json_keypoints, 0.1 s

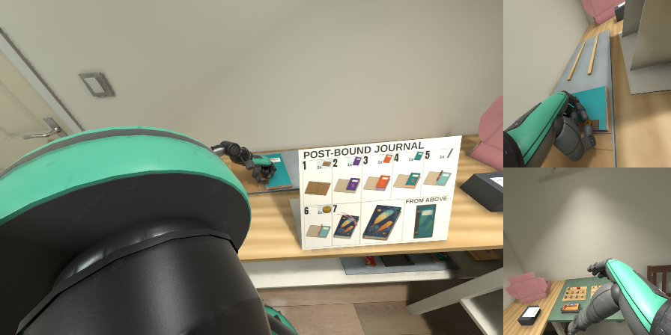R 380 -427 568, 67 43 -60, 67 -70 24, 96, tips 15 -12 123, 21 106 124, 4 106 125, -13 107 122, -28 104 102. L 369 481 30, 6 -14 -99, -100 3 -7, 2, tips 18 -34 106, 18 -59 108, 7 -44 65, -9 -42 58, -21 -41 52. Base. Head 58 38. Camera 89 73 532, 36 67 -65, 84 -53 -8
{"right": {"points": [299.0, -479.2, 640.0, 341.1, -386.2, 554.3, 418.6, -467.9, 582.1], "thumb": [14.9, -12.0, 123.1], "index": [21.1, 105.6, 124.2], "middle": [3.9, 106.3, 125.3], "ring": [-12.5, 106.7, 121.6], "little": [-28.1, 104.4, 102.2]}, "left": {"points": [361.5, 497.7, 148.2, 357.9, 481.3, 28.9, 380.1, 480.6, 30.4], "thumb": [17.8, -33.8, 105.9], "index": [18.2, -58.7, 108.0], "middle": [6.7, -43.6, 65.1], "ring": [-9.5, -41.5, 57.5], "little": [-21.5, -41.1, 52.4]}, "base": [0.0, 0.0, 0.000], "head": [1.011, 0.663]}

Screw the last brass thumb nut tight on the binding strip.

{"right": {"points": [298.8, -479.0, 640.2, 340.9, -386.0, 554.4, 418.3, -467.8, 582.3]}, "left": {"points": [368.9, 499.4, 147.9, 360.4, 485.2, 28.7, 378.6, 476.9, 30.0], "thumb": [17.9, -38.9, 103.6], "index": [19.3, -51.9, 104.7], "middle": [6.7, -44.4, 64.2], "ring": [-10.5, -42.3, 55.8], "little": [-21.3, -41.4, 51.4]}, "head": [1.009, 0.662]}
